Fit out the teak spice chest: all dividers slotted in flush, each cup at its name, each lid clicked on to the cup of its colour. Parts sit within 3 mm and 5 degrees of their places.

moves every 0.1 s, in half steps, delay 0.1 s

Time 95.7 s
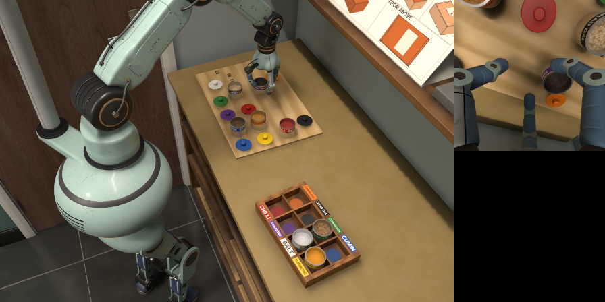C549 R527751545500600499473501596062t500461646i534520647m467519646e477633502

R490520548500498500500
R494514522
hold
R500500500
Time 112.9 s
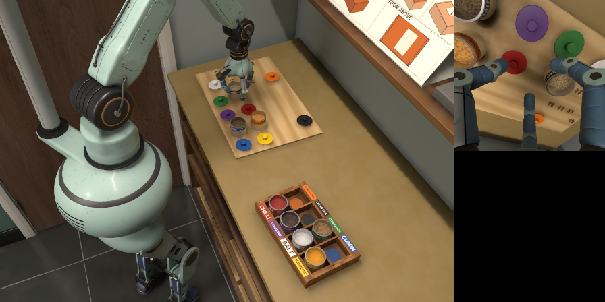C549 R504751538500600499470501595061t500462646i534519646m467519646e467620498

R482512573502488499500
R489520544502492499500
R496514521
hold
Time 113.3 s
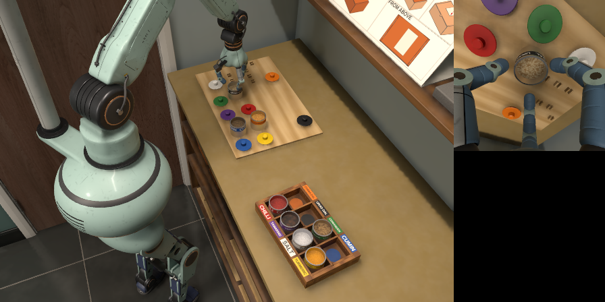C549 R500754552500600499462501592061t500462646i534519646m467519646e465626507

hold
hold
hold
R502516499
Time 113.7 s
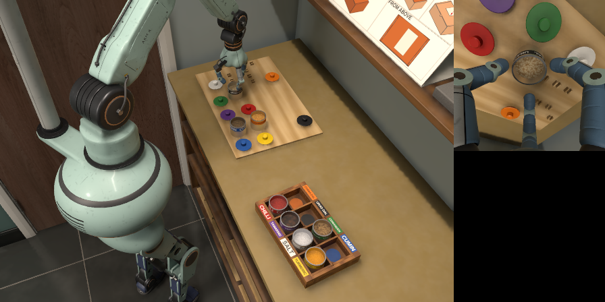C549 R500754552500600500462500592061t500462646i534519646m467519646e465626507

R502530499t500504500i496498500m504498500
R502532499
R500524500t500504500i496498500m504498500
R500514500t500504500i496498500m504498500
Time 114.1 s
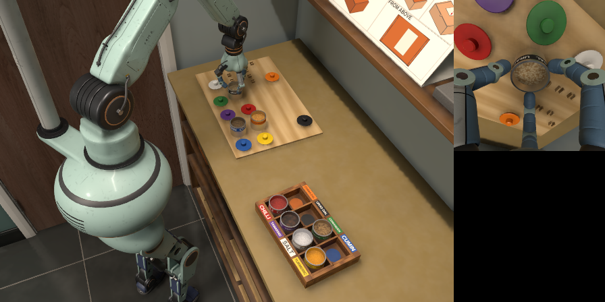C549 R501759552500600500462500592054t500465646i531517646m470518646e466629509

Rt500504500i496498500m503498500
Rt500499500i499500500m500499500
Rt500505498i492495497m508495497
Rt500512496i484491494m516491494
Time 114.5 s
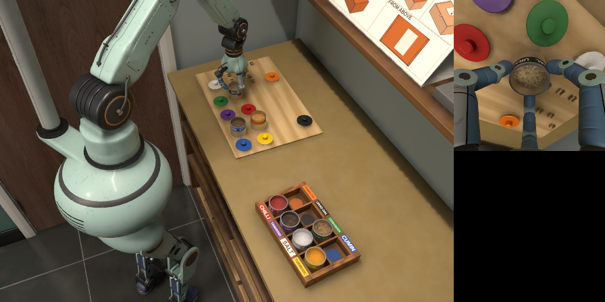C549 R501760552500600500462500592051t500466646i529517647m471517647e467630509

Rt500517494i479488491m521489491
R500496500t500516495i480489492m520489492
R500476500
R501454497
R507440482500504500500
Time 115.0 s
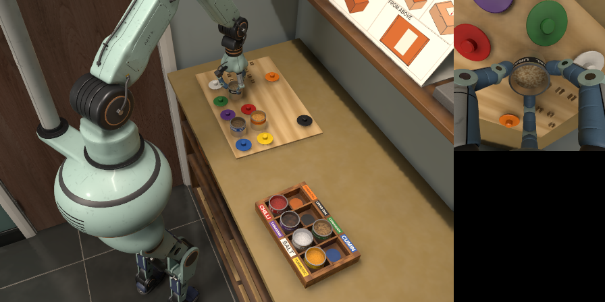C549 R501758552500600500462500592048t500468646i528516646m472516646e466629509

R514440461500508500500
R524454435500512500500
R533472411499514503500
R536486403499516503500
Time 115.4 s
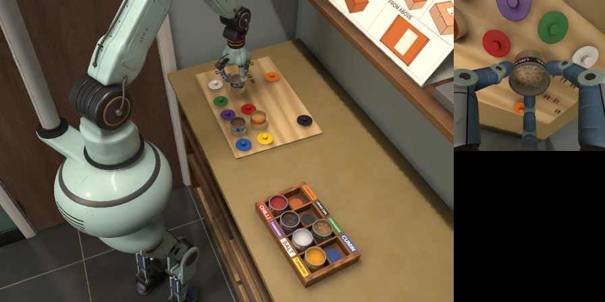C549 R504747543501600500467500594048t500468646i528516646m472516646e464620500

R536494403500516500500
R536498402499514498500
R537500399497514499500
R538498403498514501500
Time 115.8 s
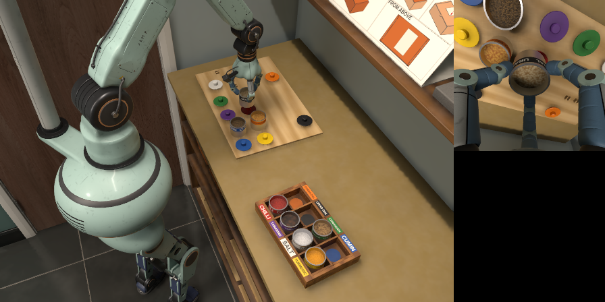C549 R512745522500600501478499598048t500468646i528516646m472516646e468615489

R537498401500516500500
R536500402499516498500
R537498401497514499500
R536498402498514501500
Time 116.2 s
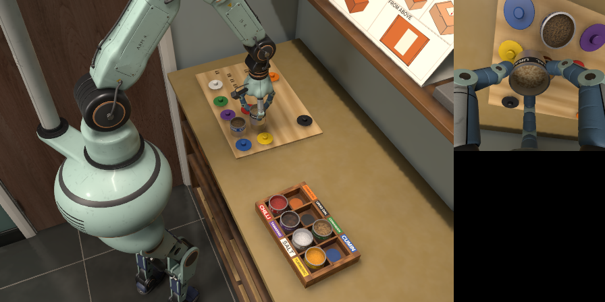C549 R520745500500600501490499599048t500468646i528516646m472516646e473612478

R536498403498514501500
R537500401498514501500
R537500401499516498500
R535498400499516498500
